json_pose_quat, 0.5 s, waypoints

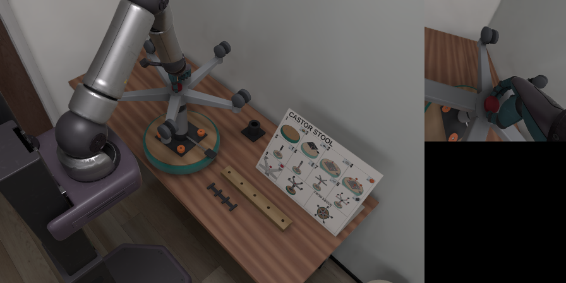R 519 255 363, 0 0 -100, 71 70 0, 33, tips 15 23 124, 24 71 125, 7 71 126, -10 40 62, -21 40 56. Base. Camera -88 -613 1307, 43 47 -77, 75 -67 1
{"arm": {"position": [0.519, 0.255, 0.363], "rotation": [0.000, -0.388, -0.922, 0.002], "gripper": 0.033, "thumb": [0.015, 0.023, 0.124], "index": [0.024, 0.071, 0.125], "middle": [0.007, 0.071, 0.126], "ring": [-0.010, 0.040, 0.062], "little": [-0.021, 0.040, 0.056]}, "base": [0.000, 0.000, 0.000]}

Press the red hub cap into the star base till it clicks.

{"arm": {"position": [0.519, 0.255, 0.367], "gripper": 0.018, "thumb": [0.017, 0.046, 0.118], "index": [0.023, 0.058, 0.122], "middle": [0.006, 0.058, 0.122], "ring": [-0.010, 0.041, 0.058], "little": [-0.021, 0.040, 0.053]}}
